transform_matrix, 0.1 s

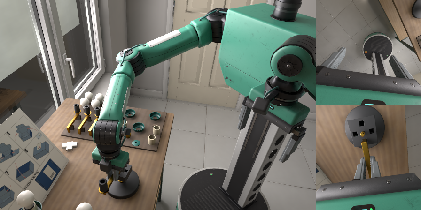R 672 -57 128, 0 0 -100, -62 78 0, 11. L 411 254 443, 0 0 -100, 0 -100 0, 110. Base. Camera 850 454 840, -45 -66 -60, -84 54 4
right matrix: -0.782 -0.623 -0.004 0.672 -0.623 0.782 0.002 -0.057 0.002 0.004 -1.000 0.128; gripper: 0.011
left matrix: 1.000 0.001 -0.002 0.411 0.001 -1.000 0.000 0.254 -0.002 0.000 -1.000 0.443; gripper: 0.110
base: 0.000 0.000 0.000

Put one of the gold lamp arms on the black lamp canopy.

right matrix: -0.783 -0.622 -0.004 0.672 -0.622 0.783 0.002 -0.057 0.002 0.004 -1.000 0.118; gripper: 0.000
left matrix: 1.000 0.001 -0.003 0.411 0.001 -1.000 0.001 0.254 -0.003 -0.001 -1.000 0.443
